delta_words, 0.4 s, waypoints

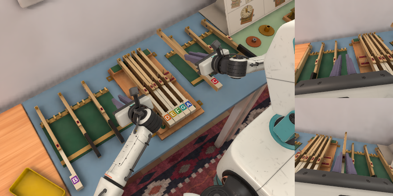R 175 870 742, -49 56 67, 81 0 59, 13. L -111 891 541, -46 60 65, 82 0 58, 17. Base. Camera 1870, 0 85 53, 100 0 0

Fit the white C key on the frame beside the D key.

R left 126 near 87 tipaway 0 close 12 L left 124 near 91 tipaway 1 B500500500
